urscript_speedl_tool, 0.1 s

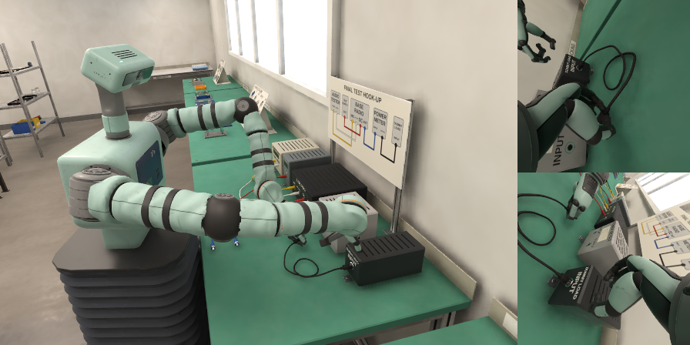R 228 576 744, 36 93 3, 4 -5 100, 16, tips 14 20 91, 14 59 92, 5 37 62. L 82 680 906, 18 97 16, -67 0 74, 3, tips 14 -27 90, 16 -49 91, 6 -36 54. Base. Camera 1553, -3 42 91, 100 7 0

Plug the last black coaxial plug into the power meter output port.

speedl(in_tool([0.000, 0.000, 0.000, 0.00, 0.00, 0.00]), a=5) # right
rq_move(207) # right
set_thumb([0.000, 0.000, 0.000]) # right
set_index([0.000, 0.000, 0.000]) # right
set_middle([0.000, 0.000, 0.000]) # right
speedl(in_tool([-0.037, -0.072, -0.022, 0.19, -0.02, 0.71]), a=5) # left
rq_move(255) # left
set_thumb([0.000, 0.000, 0.000]) # left
set_index([0.000, 0.000, 0.000]) # left
set_middle([0.000, 0.000, 0.000]) # left
set_base([0.000, 0.000, 0.00])
